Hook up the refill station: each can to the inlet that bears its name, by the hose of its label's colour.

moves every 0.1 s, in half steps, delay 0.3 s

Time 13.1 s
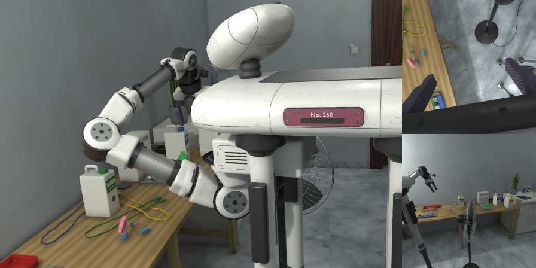C514 R496567578511593535595500470110e434555504

R505492509
hold
hold
hold
hold
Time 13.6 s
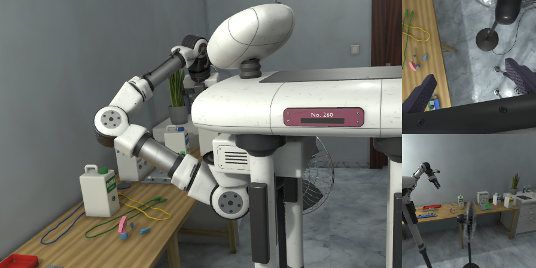C514 R501562585509593536597499477110e437552511

B498498501
B496495502
B493492502
B491489503
B489487504
B487484505
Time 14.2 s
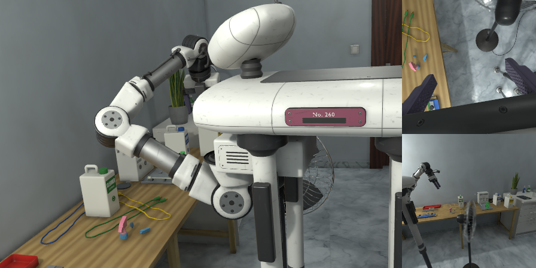C514 R503562585509593537597499477110e439552511

B485481506
B482479507
B480476508
B478474508
B477471509
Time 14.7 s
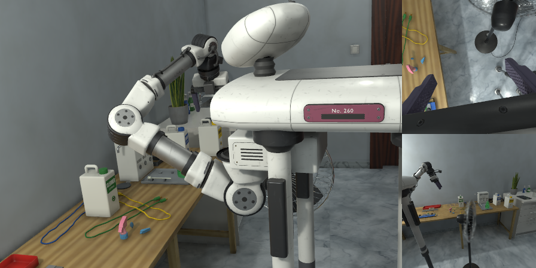C514 R511562589509593537598499479110e448552514

B475469509
B473467510
B471465511
B469463512
B468462512
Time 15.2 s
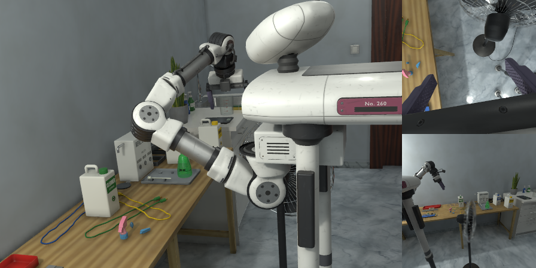C514 R522562596507593537598499482110e460552518

B467460513
B466458513
B465456514
B463455514
B462454514
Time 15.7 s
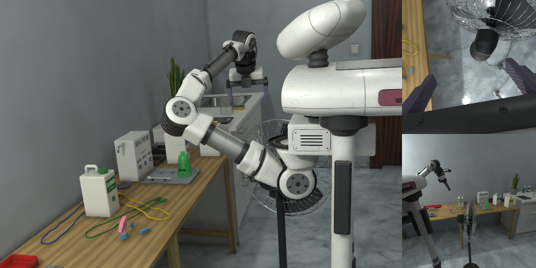C514 R540562605506593537599499486110e481552525

B462454514
B462453515
B461452515
B460451515
B460451515
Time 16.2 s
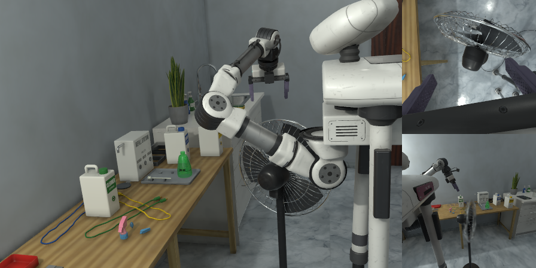C514 R562562619504593537600499491110e510552537

B460451515
B460452515
B460452515
B461452516
B461452515
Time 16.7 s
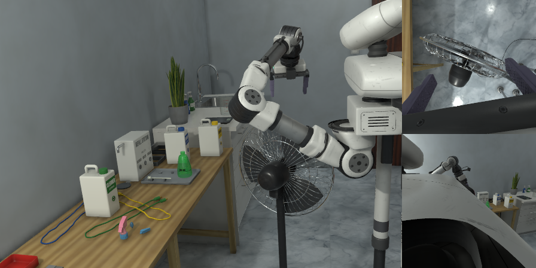C514 R583562634502593538600499497110e535552549

B462453515
B462454514
B463455514
B464456514
B466457514
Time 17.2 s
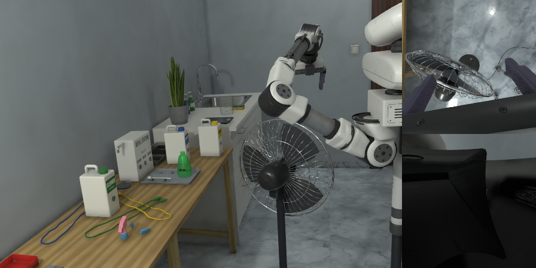C514 R600562648500593538600500502110e554552559

B467459513
B468461512
B469462511
B470464511
B472466511
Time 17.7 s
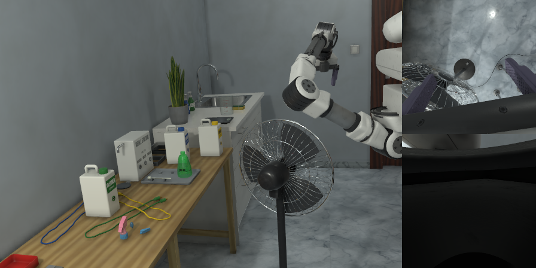C514 R618562664498593538600499507110e579552574

B474468510
B476471509
B477473508
B479475508
B481477507
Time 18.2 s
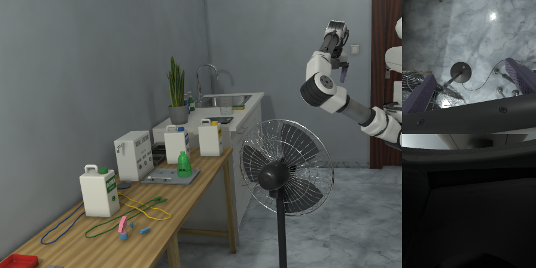C514 R631562676496593537599500511110e595552585

B484481506
B486483505
B488486505
B490488504
B493491503
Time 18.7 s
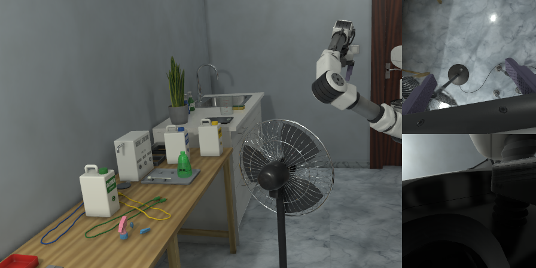C514 R639562684496593537599500513110e604552591

B495494502
hold
B499498500
B500495500
B501489500
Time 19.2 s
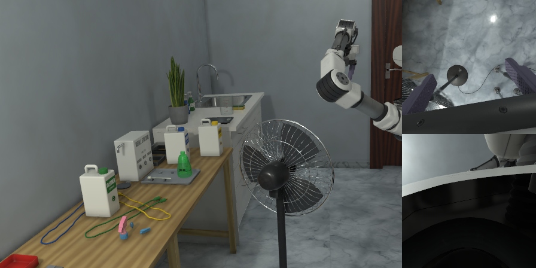C514 R642562688495593537599500514110e609552595

B501483500
B501477500
B501472500
B501467500
B501464500
